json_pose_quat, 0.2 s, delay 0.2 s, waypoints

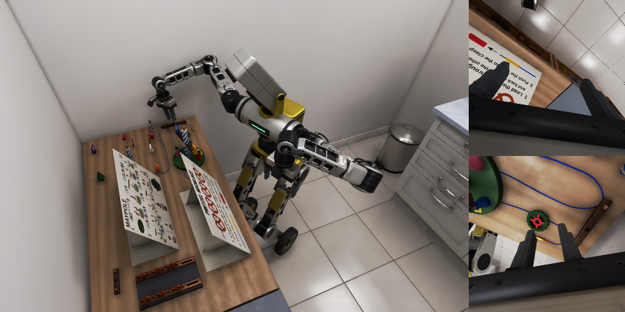R 203 -546 126, -3 21 -98, 16 -96 -21, 34. L 299 260 315, 0 0 -100, 0 100 0, 110. Base. Camera 891 604 1147, -50 -48 -72, -69 72 -1
{"right": {"position": [0.203, -0.546, 0.126], "rotation": [0.104, -0.991, -0.082, 0.008], "gripper": 0.034}, "left": {"position": [0.299, 0.260, 0.315], "rotation": [0.001, -0.001, 1.000, 0.000], "gripper": 0.110}, "base": [0.000, 0.000, 0.000]}

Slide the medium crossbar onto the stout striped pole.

{"right": {"position": [0.188, -0.577, 0.100], "rotation": [0.056, -0.994, 0.041, 0.088]}, "left": {"position": [0.299, 0.260, 0.314]}}
